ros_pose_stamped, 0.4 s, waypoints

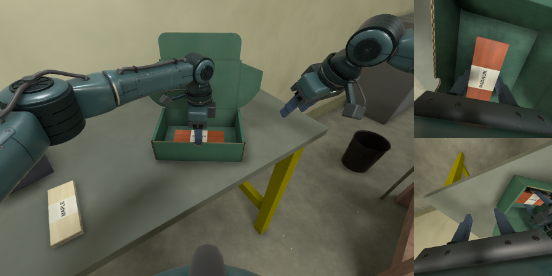R 535 -220 152, 41 21 -89, -42 91 1, 50. L 565 24 35, -1 1 -100, 100 -3 -1, 55. Base. Head 0 42. Camera 113 0 433, 74 0 -67, 0 -100 0
right_pose: {position: {x: 0.5352, y: -0.2196, z: 0.1520}, orientation: {x: -0.208, y: 0.949, z: 0.058, w: 0.230}}
right_gripper: {position: 0.0497}
left_pose: {position: {x: 0.5652, y: 0.0237, z: 0.0354}, orientation: {x: -0.717, y: -0.697, z: 0.000, w: 0.006}}
left_gripper: {position: 0.0550}
base: {forward: 0.0000, left: 0.0000, turn_left: 0.000}
head: {pan: 0.001, tilt: 0.731}

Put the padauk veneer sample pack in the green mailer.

right_pose: {position: {x: 0.5353, y: -0.2192, z: 0.1526}, orientation: {x: -0.208, y: 0.949, z: 0.058, w: 0.230}}
left_pose: {position: {x: 0.5655, y: 0.0240, z: 0.0276}, orientation: {x: -0.717, y: -0.697, z: 0.000, w: 0.005}}
left_gripper: {position: 0.0702}
base: {forward: 0.0001, left: 0.0000, turn_left: 0.000}
